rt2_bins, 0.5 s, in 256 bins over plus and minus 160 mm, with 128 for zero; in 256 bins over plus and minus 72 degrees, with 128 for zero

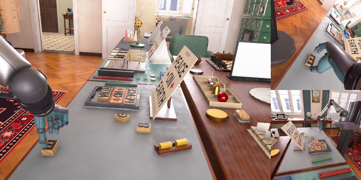R 359 -158 51, -1 1 -100, -4 100 1, 59, tips 15 10 125, 24 84 126, 7 84 125, -10 40 66, -22 39 60. Base. Camera 624 -710 434, -3 93 -36, 100 5 5

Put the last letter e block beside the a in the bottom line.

0 128 128 109 128 128 128 122 128 132 128 128 124 128 128 124 128 128 128 128 128 128 128 128 128 128
